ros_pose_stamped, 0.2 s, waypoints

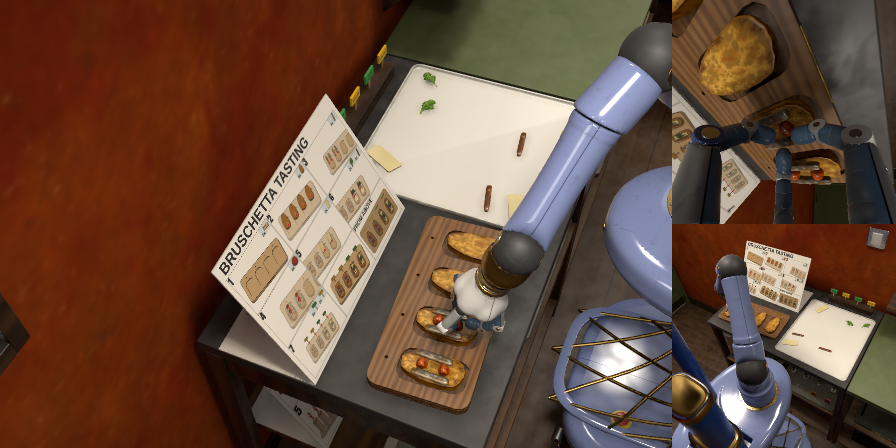R 403 371 54, 32 3 -95, -54 83 -16, 20, tips 0 -19 132, 16 8 132, -15 9 132. Base. Camera 186 1116 1309, 31 -54 -78, -90 -43 -7
pose: {position: {x: 0.4029, y: 0.3714, z: 0.0544}, orientation: {x: -0.292, y: 0.943, z: -0.034, w: 0.157}}
gripper: {position: 0.0198}
thumb: {thumb_x: 0.0000, thumb_y: -0.0187, thumb_z: 0.1319}
index: {index_x: 0.0155, index_y: 0.0083, index_z: 0.1323}
middle: {middle_x: -0.0153, middle_y: 0.0085, middle_z: 0.1322}
base: {forward: 0.0000, left: 0.0000, turn_left: 0.000}

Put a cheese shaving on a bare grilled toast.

pose: {position: {x: 0.4024, y: 0.3712, z: 0.0722}, orientation: {x: -0.292, y: 0.943, z: -0.034, w: 0.156}}
gripper: {position: 0.0214}
thumb: {thumb_x: 0.0000, thumb_y: -0.0185, thumb_z: 0.1319}
index: {index_x: 0.0159, index_y: 0.0085, index_z: 0.1323}
middle: {middle_x: -0.0157, middle_y: 0.0087, middle_z: 0.1323}
